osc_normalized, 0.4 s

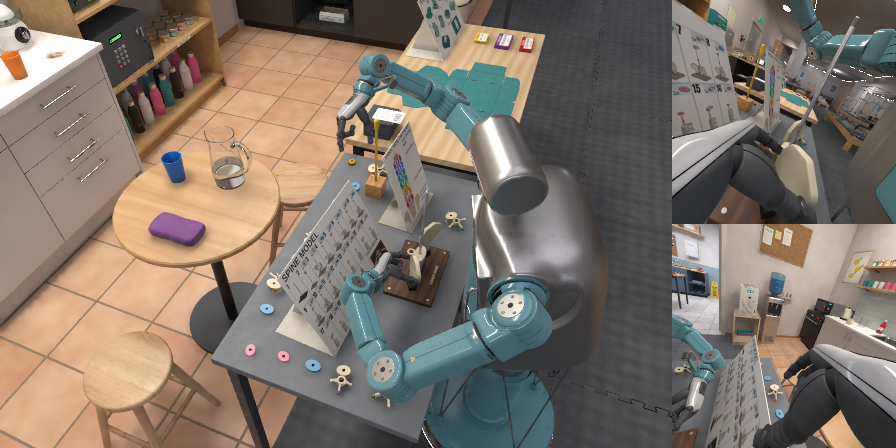R 485 -309 1115, -20 42 -88, 82 57 9, 53, tips 15 0 124, 15 93 125, 6 44 74. L 302 -95 839, -88 -23 -42, -26 97 1, 55, tips 16 2 126, 15 -93 126, 6 -45 63. Base. Camera 353 865 1988, 12 -69 -71, -99 -13 -4

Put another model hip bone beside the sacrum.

[0.000, 0.000, 0.000, 0.000, 0.000, 0.000, -0.12, 0.000, 0.000, 0.000, 0.000, 0.000, 0.000, 0.000, 0.000, 0.000, -0.002, 0.001, -0.057, 0.000, 0.000, 0.000, 0.16, 0.000, 0.000, 0.000, 0.000, 0.000, 0.000, 0.000, 0.000, 0.000, 0.000, 0.000, 0.000]
